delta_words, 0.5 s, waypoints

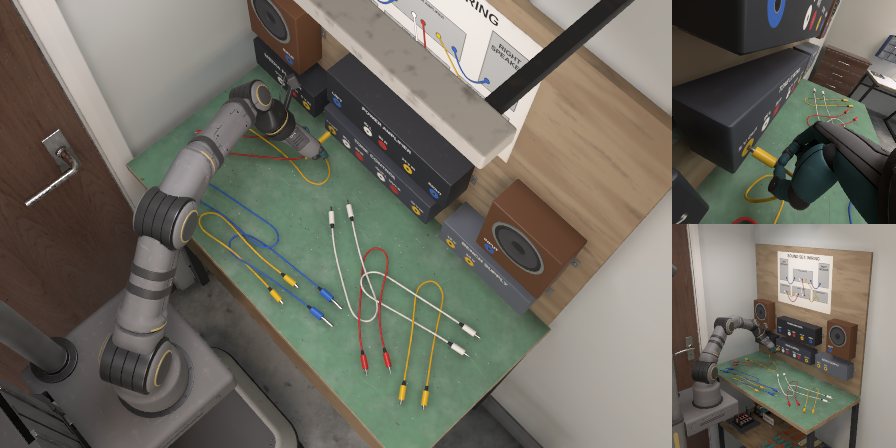R -38 1485 792, 24 90 37, 64 14 -76, 0, tips 14 29 91, 16 42 92, 6 38 52. Base. Camera 1593, 0 92 39, 100 0 0

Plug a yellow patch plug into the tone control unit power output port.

R up 7 away 1 tipnear 5 tipleft 6t503517490i504485488m500500501 B500500500
